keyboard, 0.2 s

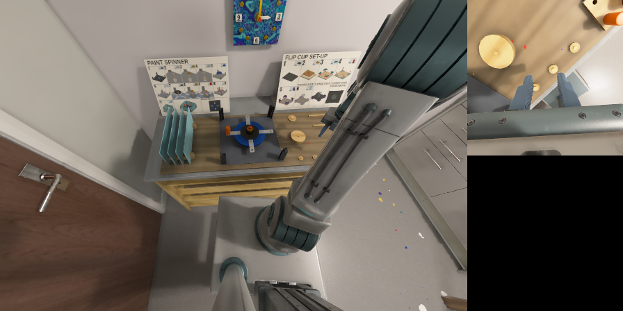R 394 526 408, 0 100 0, 78 0 -63, 35. Base. Camera 660, 0 86 51, 100 0 0

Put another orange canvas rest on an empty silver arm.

> d48 f2 s9
